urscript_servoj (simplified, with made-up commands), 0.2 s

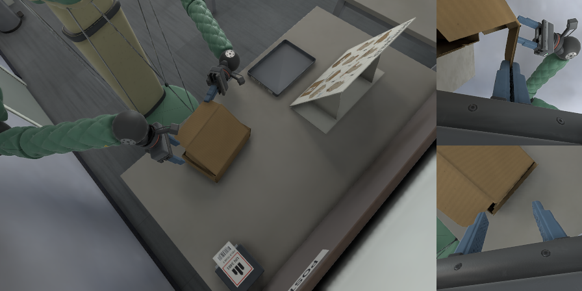R joints 5 42 -22 120 41 -81 -20, 621 -276 206, 30 22 -93, 81 -57 13, 64. L joints -4 17 -26 100 109 -50 -16, 560 -42 162, 21 -98 5, -21 0 98, 2. Torso joints 925. Base. Camera 941 -374 929, -29 25 -93, 80 59 -9
right: servoj([0.0932, 0.7309, -0.3926, 2.0956, 0.7223, -1.4126, -0.3482])
right: rq_move(107)
left: servoj([-0.0688, 0.3039, -0.4594, 1.7471, 1.8974, -0.8693, -0.2880])
left: rq_move(250)
set_torso([0.925])
set_base([0.000, 0.000, 0.0000])

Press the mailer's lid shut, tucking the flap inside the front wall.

right: servoj([0.2023, 0.7068, -0.4752, 2.0617, 0.7624, -1.5320, -0.4346])
right: rq_move(15)
left: servoj([-0.0743, 0.2700, -0.4284, 1.7118, 1.9177, -0.9233, -0.4878])
left: rq_move(255)
